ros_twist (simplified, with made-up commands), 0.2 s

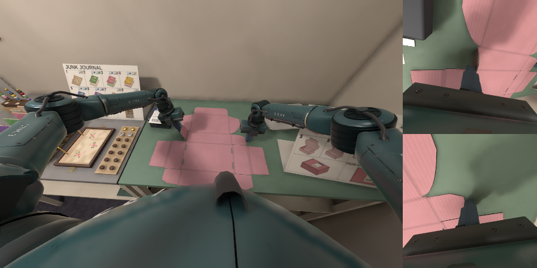R 579 -162 12, 0 -1 -100, 7 -100 1, 0. L 548 194 62, 2 -33 -95, 7 -94 33, 0. Base. Head 9 50. Camera 105 11 577, 64 10 -76, 16 -99 0

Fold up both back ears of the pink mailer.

right_twist: {linear: {x: 0.000, y: 0.000, z: 0.000}, angular: {x: 0.00, y: 0.00, z: 0.00}}
right_gripper: {position: 0.000}
left_twist: {linear: {x: 0.007, y: -0.129, z: -0.004}, angular: {x: -0.24, y: 0.00, z: 0.01}}
left_gripper: {position: 0.000}
cmd_vel: {linear: {x: 0.000, y: 0.000}, angular: {z: 0.00}}
head: {pan: 0.00, tilt: 0.00}
